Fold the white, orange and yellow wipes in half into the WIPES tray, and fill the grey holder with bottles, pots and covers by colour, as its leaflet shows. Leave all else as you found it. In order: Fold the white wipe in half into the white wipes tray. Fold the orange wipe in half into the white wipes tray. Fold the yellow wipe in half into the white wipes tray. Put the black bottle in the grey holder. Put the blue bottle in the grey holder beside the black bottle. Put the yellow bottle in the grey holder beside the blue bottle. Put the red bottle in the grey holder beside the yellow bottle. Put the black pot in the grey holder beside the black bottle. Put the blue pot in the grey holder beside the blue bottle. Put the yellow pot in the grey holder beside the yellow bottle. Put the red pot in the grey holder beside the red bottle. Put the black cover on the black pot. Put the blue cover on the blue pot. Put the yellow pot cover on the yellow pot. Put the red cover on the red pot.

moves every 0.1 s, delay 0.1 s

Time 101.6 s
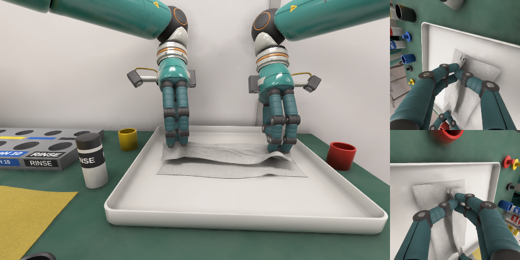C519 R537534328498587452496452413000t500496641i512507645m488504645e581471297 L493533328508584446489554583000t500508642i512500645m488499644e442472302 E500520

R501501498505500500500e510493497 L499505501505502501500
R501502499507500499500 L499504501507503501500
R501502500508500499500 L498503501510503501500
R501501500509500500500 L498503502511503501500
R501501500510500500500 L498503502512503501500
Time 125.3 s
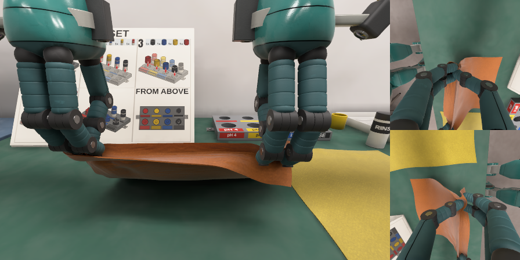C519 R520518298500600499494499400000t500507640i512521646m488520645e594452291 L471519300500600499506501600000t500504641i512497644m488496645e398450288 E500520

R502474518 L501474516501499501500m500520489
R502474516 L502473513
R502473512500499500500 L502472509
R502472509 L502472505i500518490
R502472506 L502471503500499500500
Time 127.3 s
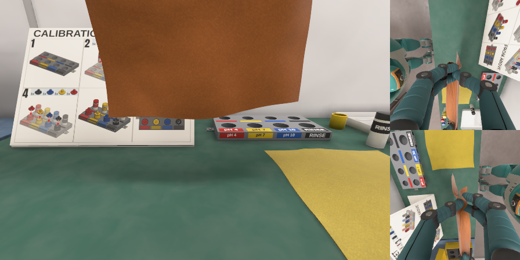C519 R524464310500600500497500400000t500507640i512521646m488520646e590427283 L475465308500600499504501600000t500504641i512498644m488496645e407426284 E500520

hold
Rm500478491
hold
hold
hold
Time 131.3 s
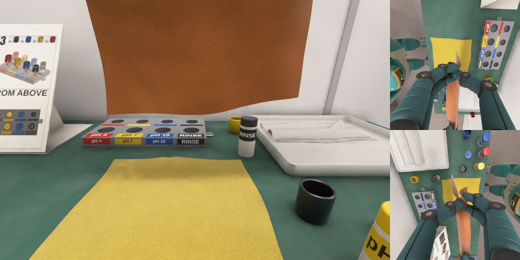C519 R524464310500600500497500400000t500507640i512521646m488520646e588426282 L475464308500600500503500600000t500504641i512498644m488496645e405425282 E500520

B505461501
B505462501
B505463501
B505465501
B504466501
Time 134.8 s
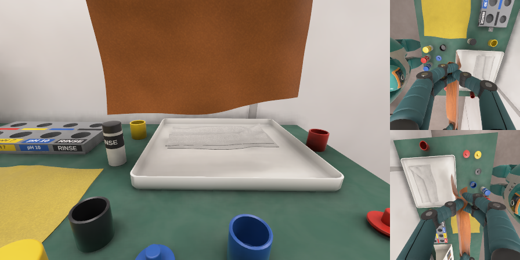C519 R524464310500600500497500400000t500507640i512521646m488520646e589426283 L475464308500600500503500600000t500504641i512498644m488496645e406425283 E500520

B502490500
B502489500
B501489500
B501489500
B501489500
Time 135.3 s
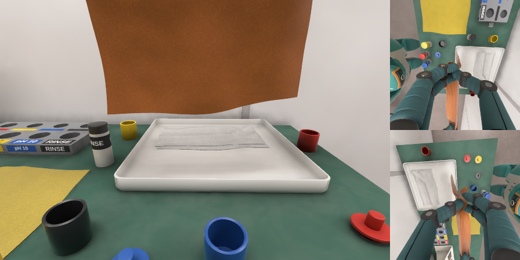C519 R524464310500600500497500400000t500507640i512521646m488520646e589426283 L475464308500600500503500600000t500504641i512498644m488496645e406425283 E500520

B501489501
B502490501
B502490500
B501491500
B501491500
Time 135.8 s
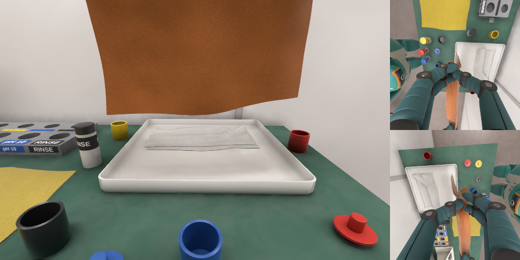C519 R524464310500600500497500400000t500507640i512521646m488520646e589426283 L475464308500600500503500600000t500504641i512498644m488496645e406425283 E500520

B501492500
B501492500
B501493500
B501494500
B501495500
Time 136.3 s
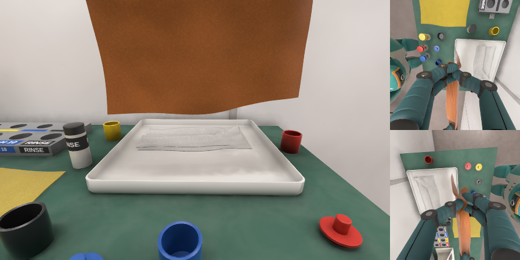C519 R524464310500600500497500400000t500507640i512521646m488520646e590426283 L475464308500600500503500600000t500504641i512498644m488496645e406425283 E500520

B500495500
B500496500
B500497500
hold
hold
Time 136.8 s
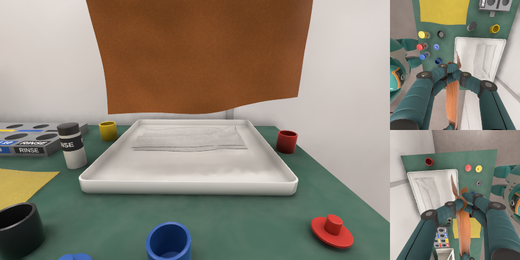C519 R524464310500600500497500400000t500507640i512521646m488520646e590426283 L475464308500600500503500600000t500504641i512498644m488496645e407425283 E500520

hold
hold
hold
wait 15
R500505500 L500505501
R499511500 L500510501
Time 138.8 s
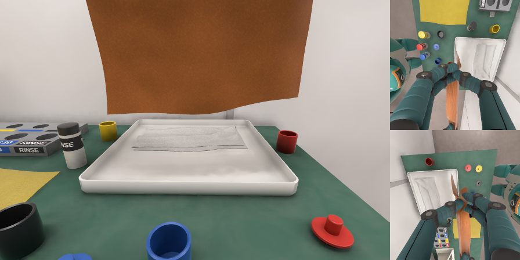C519 R523464310500600500497500400000t500507641i512521646m488519646e590426283 L475464308500600500503500600000t500504641i512498644m488496645e407425283 E500520

R499515500 L499513502
R500515500 L499514502
R500517500 L500516502
R499518501 L500517502
R499520501 L500518503
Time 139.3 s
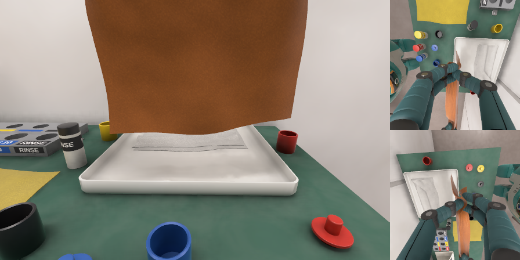C519 R523472310500600500496500400000t500507640i512521646m488519646e591429284 L475472309500600500503500600000t500504641i512498644m488496645e406428284 E500520

R499521501500499500500 L499520504
R500522501 L499521503
R500522501 L500521503
R500524501 L500522504
R500525501 L500523504
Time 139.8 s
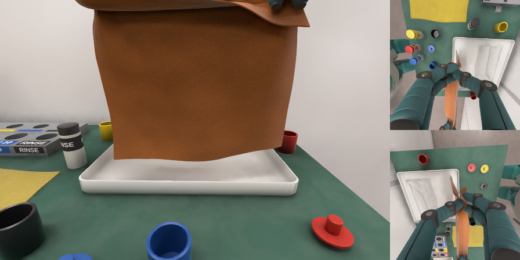C519 R523484310500600500497500400000t500507640i512521646m488519646e593434286 L475483311500600500503500600000t500504641i512498644m488496645e404433286 E500520

R500525502 L500523504
R500525503 L500522506
R500524506 L500519511
R500521511 L499517516
R500518517e495507504 L499516519e504507506
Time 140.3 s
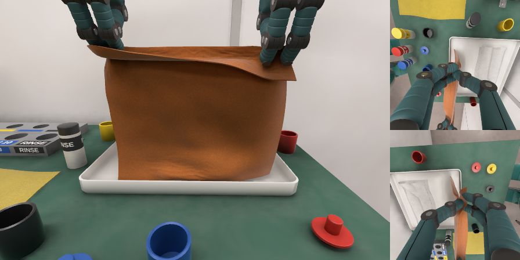C519 R523497313500600500497500400000t500507640i512521646m488519646e593441288 L475495315500600500503500600000t500504641i512498644m488496645e404439288 E500520

R500516521 L500516521e506505505
R500516521 L500515520e505507505
R500517520 L500515519
R500517519 L500516517
R500517518 L500516517
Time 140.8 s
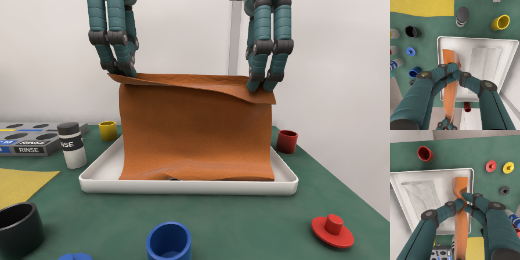C519 R523506323500600500497500400000t500507640i512521646m488519646e590445291 L475503326500600499503501600000t500504641i512498644m488496645e407443291 E500520

R500517517 L500516516
R500517516 L500516515
R501516515 L500515515
R500515514 L500514514
R500515513 L500514513
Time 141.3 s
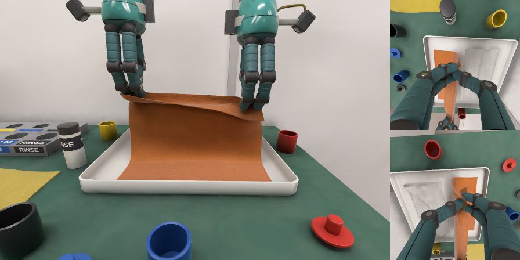C519 R523515332500600500497500400000t500507640i512521646m488519646e587451294 L475512334500600500503500600000t500504641i512498644m488496645e411448294 E500520

R500514513 L500513512
R500513512 L500513511
R500513510 L500512510
R500512509 L500510508
R501509508 L500508507
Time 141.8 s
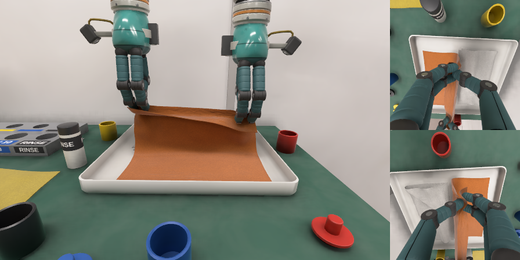C519 R523522338500600500497500400000t500507640i512521646m488519646e584456296 L475519340500600500503500600000t500504641i512498644m488496645e414453296 E500520

R501505504 L500505504
R500502501 L500502501
hold
hold
R500503498 L500504499
R500505496 L500507497
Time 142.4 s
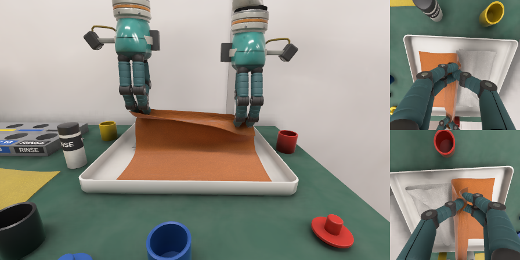C519 R523524340500600500497500400000t500507640i512521646m488519646e583457296 L475521341500600500503500600000t500504641i512498644m488496645e415454297 E500520

R500506494 L500510495
R500506493 L500510494
R500507493 L499512492
R500508492 L499512491
R500508491 L499512490
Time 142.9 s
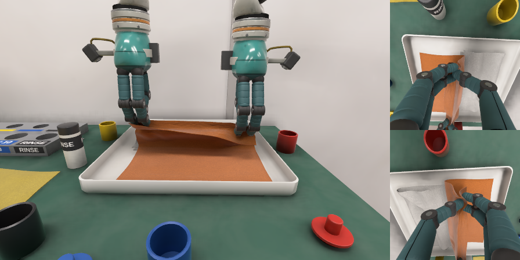C519 R523528337500600500497500400000t500507640i512521646m488519646e584459296 L475526338500600500503500600000t500504641i512498644m488496645e413456297 E500520

R500508490 L500512490
R500507489 L500511489
R500507489 L500510488
R500506489 L500509486
R500506489 L500509486
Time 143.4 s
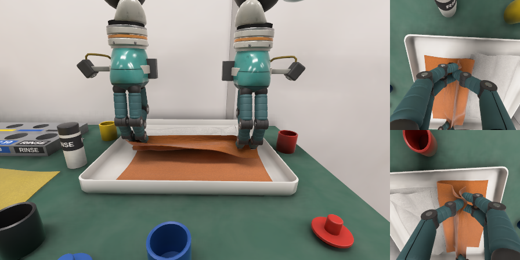C519 R523532331500600500497500400000t500507640i512521646m488519646e587460295 L474532332500600500503500600000t500504641i512498644m488496645e410459296 E500520

R500506489 L500508487
R501506490 L500508487
R501506491499500500500 L500507487e496499498
R500506492 L500506489499500500500
R500505493499500500500 L500505491498500500500
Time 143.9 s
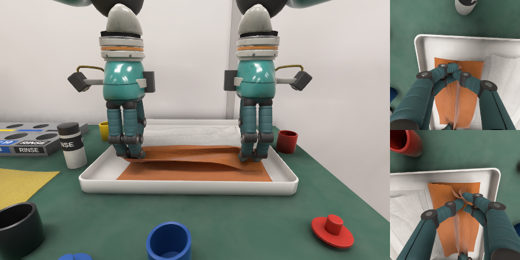C519 R523535326500600499497499400000t500507640i512521646m488519646e589461294 L474536325500600500503500600000t500504641i512498644m488496645e408460295 E500520

R500504494 L500505492
R500502497499500500500 L500503496
L500501499
hold
hold
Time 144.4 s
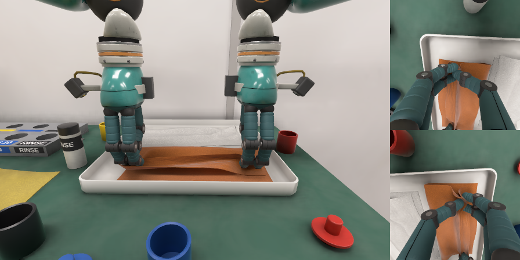C519 R523537324500600498497498400000t500507640i512521646m488519646e589462294 L474538322500600498503502600000t500504641i512498644m488496645e408460295 E500520

R500501500 L500501500
R500503500 L500503499
R500504500 L500504499
R500504500 L500503500
R500504500 L500503500
R500504500 L500503500
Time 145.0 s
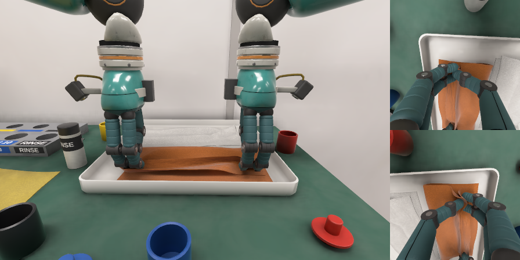C519 R523538324500600498497498400000t500507640i512521646m488519646e589463294 L475539322500600498503502600000t500504641i512498644m488496645e408461295 E500520

Rm500479491
R500503500
hold
hold
hold
Li500518490
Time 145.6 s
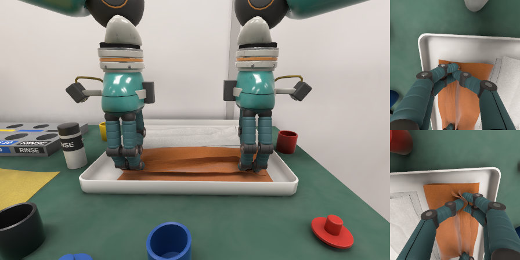C519 R523538324500600498497498400000t500508640i512521646m488519646e589463294 L475540322500600498503502600000t500504641i512498644m488496645e408461295 E500520

Rt500511492i500479493m500482494 Lt500486492i500512493m500514492
Rt500493501i500487498m500489498 Lt500499500i500499499m500501498
Rt500480504i500492500m500493500 L499501501t500509504i500490502m500492501
Rt500479505m500495501 Lt500511504i500489502m500491501
Rt500481504i500496500m500498501 L500501501t500512505i500491502m500492502
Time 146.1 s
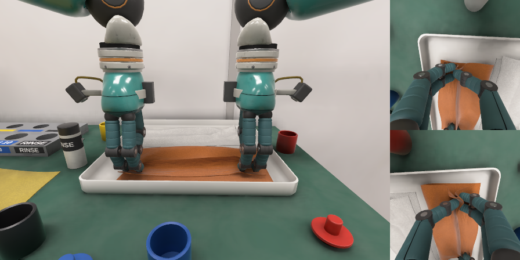C519 R523539324500600498497498400002t500495643i512514646m488513646e589464294 L474540322500600498503502600000t500508643i512491646m488491646e408461295 E500520

R500500500t500488502i500501501m500503501 Lt500509502i500494501m500493501
Rm500504500 L500500501t500508502i500495501m500494501
Ri500503500m500504500 Li500498500m500495500
L500501501t500505501
Rt500496500i500505500m500503500 Lt500507501i500498500m500496500
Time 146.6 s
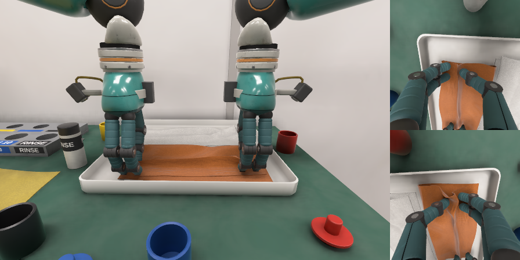C519 R523539324500600498497498400017t500481646i512514646m488516647e589464294 L474540323500600498503502600017t500517646i512484647m488483647e408461295 E500520

L500501501m500498500
R500500499t500494500i500505500m500505500 Lt500509500i500495500m500497500
L500501502
hold
hold
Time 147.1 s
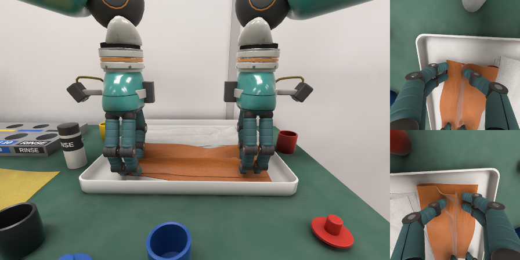C519 R523539323500600498497498400028t500475645i512520646m488520646e589463294 L474540323500600498503502600029t500525645i512480647m488479647e408461295 E500520

Ri500499500m500499500 Lt500497499i500504499m500503499
Rt500507498i500495499m500495499 Lt500489497i500509498m500508498
Rt500513496i500491497m500490497 Lt500499500i500501500m500501500
Rt500516494i500489496m500488496 Lt500493499i500505499m500506499
Rt500510497i500492498m500492498 Lt500491498i500507498m500507498
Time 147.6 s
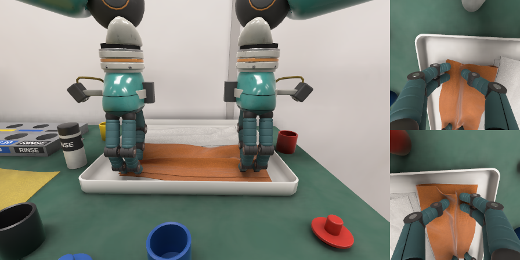C519 R523539323500600498497498400014t500484643i512514644m488514645e589463294 L474540323500600498503502600020t500521644i512484646m488483646e408462295 E500520

Rt500501500i500499500m500499500 Lt500494499i500504499m500504499
Rt500491504i500509503m500509503 L500500501t500504501i500495501m500495501
Rt500486504i500513503m500514503 Lt500510503i500488502m500489502
Rt500489503i500511502 Lt500509502m500490502
Ri500507501m500507501 Lt500506501
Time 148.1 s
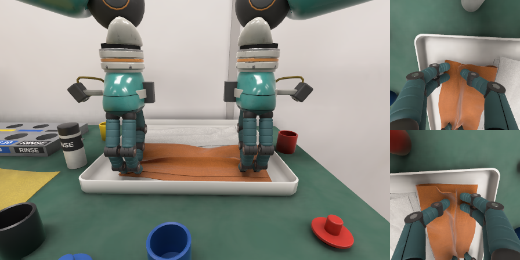C519 R523539323500600498497498400022t500479644i512519646m488519646e589463294 L474540323500600498503502600022t500520645i512481646m488481646e408462295 E500520

Rt500497501 Lt500505501
hold
Rt500497500i500503500m500504500 Lt500506501i500497500m500497500
Rt500497500 Li500497500m500497500
L500500501t500505500
Rm500501500
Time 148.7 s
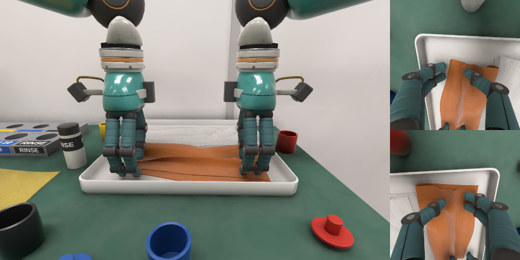C519 R523539323500600498497498400034t500474645i512525646m488525646e589463294 L474540323500600498503502600035t500527646i512475646m488475647e408461295 E500520

Rt500497500i500503500m500503500 Lt500505500i500497500m500497500
R500500499 L500501501
hold
hold
Rt500497500i500503500m500503500 Lt500504500i500497500m500497500
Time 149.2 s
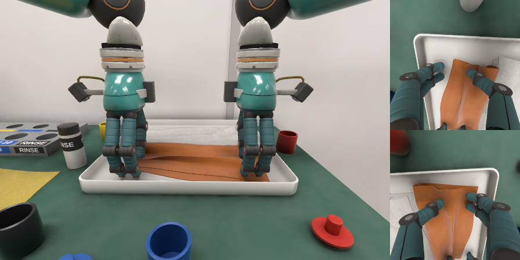C519 R523539323500600498497498400041t500471645i512528646m488528646e589463294 L474540324500600498503502600043t500532645i512472646m488472647e408462295 E500520

Ri500503500 L500500501i500497500
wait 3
Lt500500501
Lt500499500
Lt500499500
Lt500499500
Lt500499500
L500500500
L500495500t500499500
L500489500t500498500
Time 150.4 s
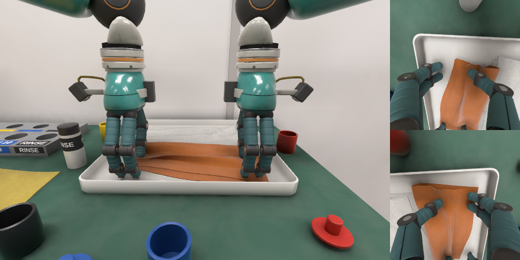C519 R523539323500600498497498400046t500468645i512531646m488531646e589463294 L474540324500600498503502600047t500534646i512469646m488469647e408462295 E500520

L500486502t500499500
L500487503
L501492507501500500500
L502496512502500500500
L503498516504500500500
